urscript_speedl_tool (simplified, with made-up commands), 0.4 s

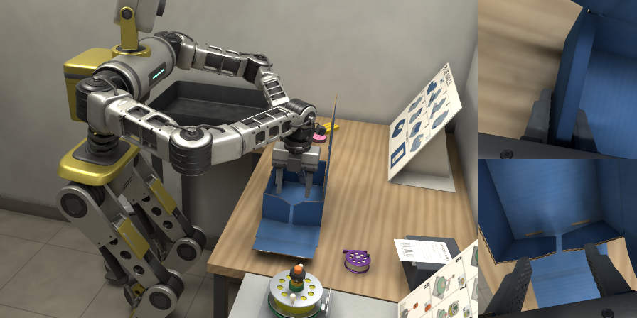R 155 672 1088, 0 100 0, 97 0 -23, 60. L 212 755 1293, 32 94 -7, -22 0 -97, 15. Base. Camera 775, 1 47 88, 100 -3 0

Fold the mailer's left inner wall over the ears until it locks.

right: speedl(in_tool([-0.089, -0.029, -0.033, 0.00, 0.03, 0.60]), a=5)
right: rq_move(161)
left: speedl(in_tool([0.007, 0.002, -0.022, 0.01, -0.01, 0.01]), a=5)
left: rq_move(212)
set_base([0.000, 0.000, 0.000])
